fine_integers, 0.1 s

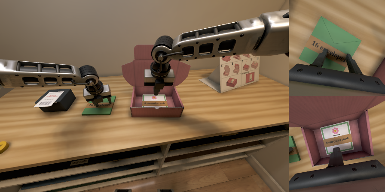R 483 -56 121, 26 0 -96, 0 -100 0, 0. L 510 228 26, 28 9 -96, 31 -95 0, 60. Base. Head 0 40. Camera 124 0 402, 76 0 -64, 0 -100 0
48339,-5556,12085,-31119,-24,-4169,0,50983,22781,2622,-30258,-4828,-4550,6003,0,0,0,4,7011

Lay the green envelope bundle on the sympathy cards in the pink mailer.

48336,-1255,11784,-31119,-16,-4182,0,47102,21182,2028,-30304,-4688,-4287,6000,8,3,0,3,7010
